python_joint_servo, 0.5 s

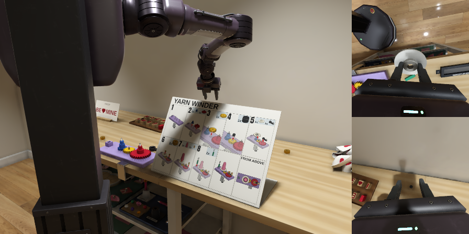R joints 53 77 -69 84 -43 -25 -64, 565 -559 196, 50 -30 -81, -50 -86 1, 47. L joints 95 33 -124 99 -59 0 -85, 460 161 133, 0 0 -100, 86 51 0, 38. Torso joints 852. Base. Camera -717 -160 482, 95 -16 -28, -17 -99 -2
right.servo_j([0.933, 1.351, -1.200, 1.465, -0.746, -0.431, -1.124])
right.gripper.move(0.047)
left.servo_j([1.662, 0.573, -2.157, 1.721, -1.027, -0.009, -1.479])
left.gripper.move(0.038)
torso.move(0.852)
base.move(0.000, 0.000, 0.000)

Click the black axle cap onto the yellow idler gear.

right.servo_j([0.827, 1.140, -1.259, 1.147, -0.622, -0.315, -1.215])
left.servo_j([1.662, 0.574, -2.157, 1.723, -1.027, -0.009, -1.479])
left.gripper.move(0.028)
